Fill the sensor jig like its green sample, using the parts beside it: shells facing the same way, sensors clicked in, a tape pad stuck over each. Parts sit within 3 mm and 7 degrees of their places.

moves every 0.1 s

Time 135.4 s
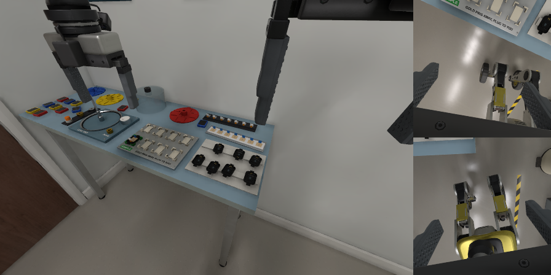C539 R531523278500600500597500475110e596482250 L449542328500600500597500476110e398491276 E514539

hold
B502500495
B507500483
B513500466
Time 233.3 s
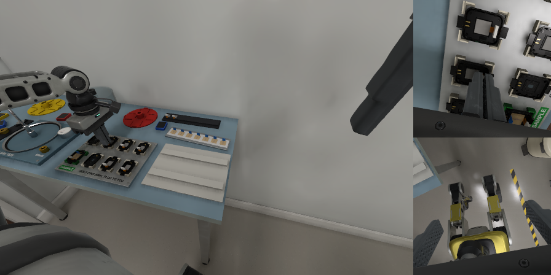C542 R548522267500600500590500457110e605483226 L417596346500600501476501403002e384531283 E525542

L500509500
L500508500
L500503500
L500498500
L500497500
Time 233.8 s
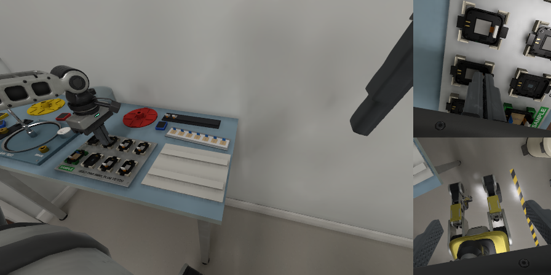C542 R548522267500600500590500457110e605483225 L417596346500600500476500403002e385530282 E525542

hold
hold
hold
L500501501
L500503500500499499513
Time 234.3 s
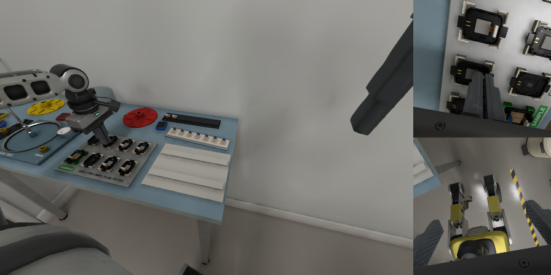C542 R548522267500600500590500457110e605483226 L417595346500600500476500403002e385530283 E525542

hold
hold
hold
hold
hold
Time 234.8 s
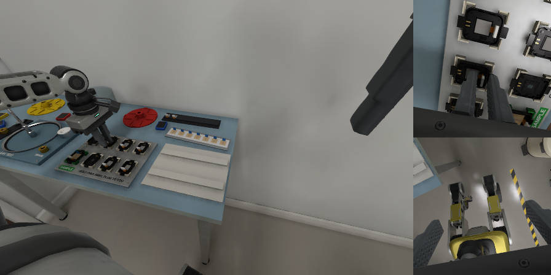C542 R548522267500600500590500457110e605483226 L417596346500600500476500403015e384530282 E525542

L500491501
L503483502
L514485511
L527490522
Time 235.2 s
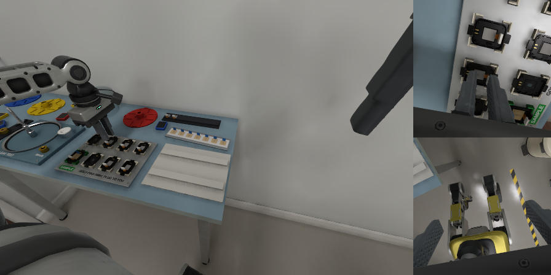C542 R548522267500600500590500457110e605483226 L421591350501600500476500403015e385531285 E525542

L536495530
L541499533e527511542
L543500534500499500500e531508540
L543500535e535507538
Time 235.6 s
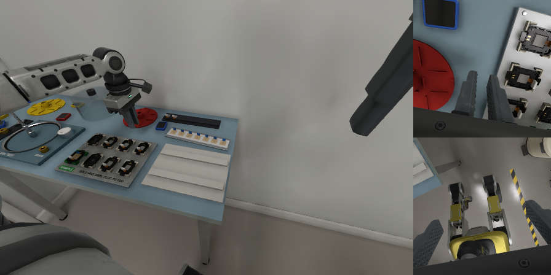C542 R548522267500600500590500457110e605483226 L437590362501600500477500403015e397536302 E525542

L543501534e539507536
L543500534e543505534
L543499534501499500500e547502532
L542501533
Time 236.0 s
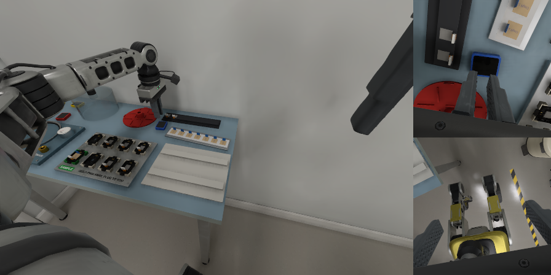C542 R548522267500600500590500457110e605483226 L459589379501600500478500402015e417538317 E525542

L535506529
L526511522
L514508512
L504503504
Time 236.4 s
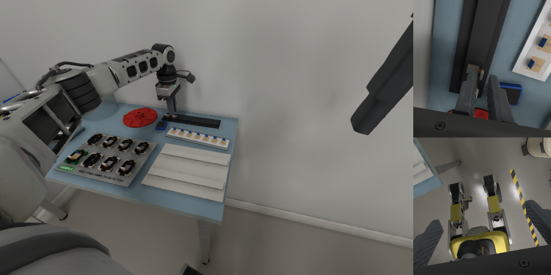C542 R548522267500600500590500457110e605483225 L468593387500600500478500402015e433539324 E525542

hold
hold
L499509500500501501500
L499515500500502501500
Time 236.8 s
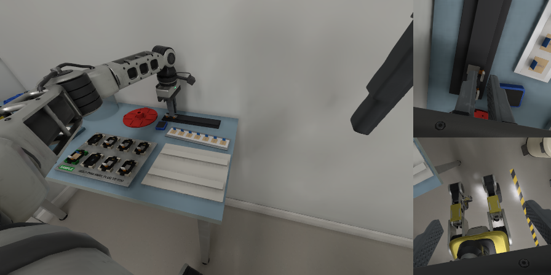C542 R548522267500600500590500457110e605483226 L468595387500600500477500403015e433540324 E525542

L500512500
L500505500
hold
hold
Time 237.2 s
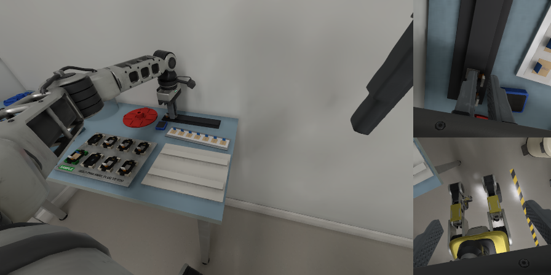C542 R548522267500600500590500457110e605483226 L468597387500600500476500403015e433541324 E525542

L500500500500500500485
hold
hold
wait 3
L500491500
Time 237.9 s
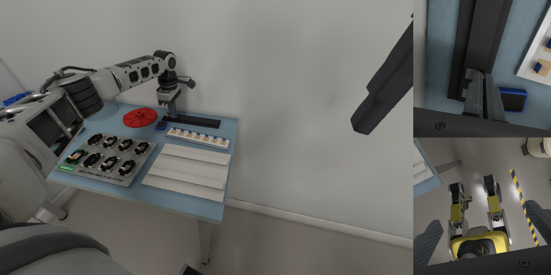C542 R548522267500600500590500457110e605483226 L468597387500600500476500403002e433541324 E525542

L498482498
L489481488
L478487476
L470494468
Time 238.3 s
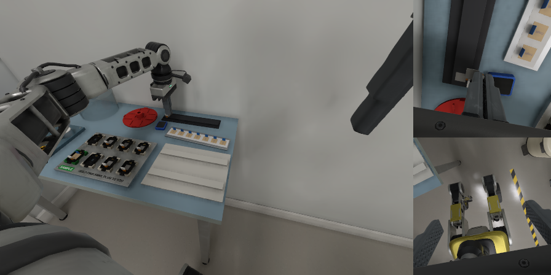C542 R548522267500600500590500457110e605483226 L463590382499600501476501403002e424539321 E525542

L467498464
L466500462e454494471
L466501462
L466500462
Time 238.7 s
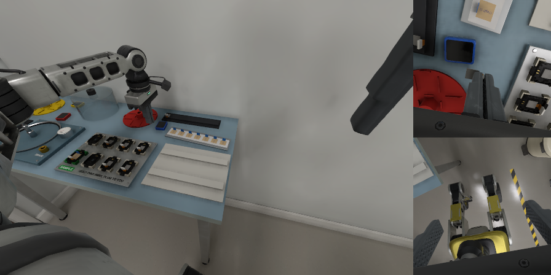C542 R548522267500600500590500457110e605483226 L448590366500600501476501403002e404537308 E525542

L465500462
L465500462
L466500462
L466501462
